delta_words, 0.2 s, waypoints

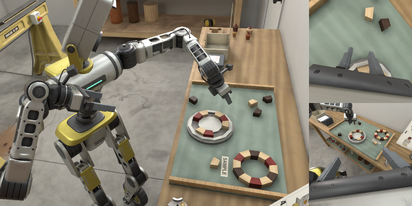R -202 562 718, 78 52 34, 50 -19 -84, 110. L 270 825 1025, 43 89 17, 37 0 -93, 40. Base. Camera 925, -4 63 78, 100 7 0

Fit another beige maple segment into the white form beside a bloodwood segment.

R right 0 L right 57 down 2 away 18 ccw 2 tipright 1 B500500500
